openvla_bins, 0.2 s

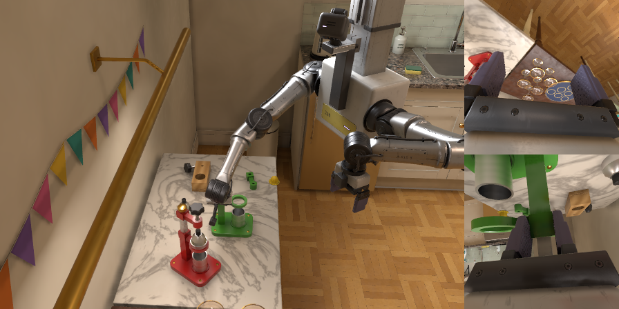R -45 183 1690, 4 29 96, -100 -3 5, 32. L 342 125 1266, 0 82 57, 44 51 -73, 94. Base. Camera 2057, 0 -82 -57

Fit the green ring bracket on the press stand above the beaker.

128 128 128 128 128 128 137 128 128 128 128 128 128 255 128 128 128
